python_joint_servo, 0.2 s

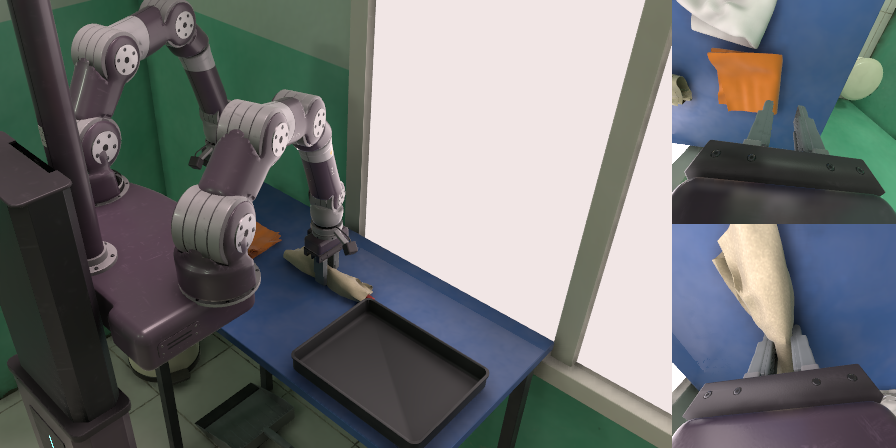R joints -20 54 39 64 0 22 -70, 456 -43 15, 0 0 -100, -100 0 0, 23. L joints 13 33 39 88 0 19 -13, 425 272 108, 1 0 -100, -1 100 0, 31. Torso joints 805. Base. Camera -444 -913 1041, 60 56 -58, 69 -72 1
right.servo_j([-0.353, 0.949, 0.682, 1.121, -0.001, 0.389, -1.220])
right.gripper.move(0.023)
left.servo_j([0.225, 0.578, 0.688, 1.536, 0.005, 0.331, -0.219])
left.gripper.move(0.031)
torso.move(0.805)
base.move(0.000, 0.000, 0.000)

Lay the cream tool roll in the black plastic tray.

right.servo_j([-0.354, 0.958, 0.676, 1.113, -0.001, 0.395, -1.219])
right.gripper.move(0.014)
left.servo_j([0.224, 0.580, 0.687, 1.533, 0.005, 0.334, -0.218])
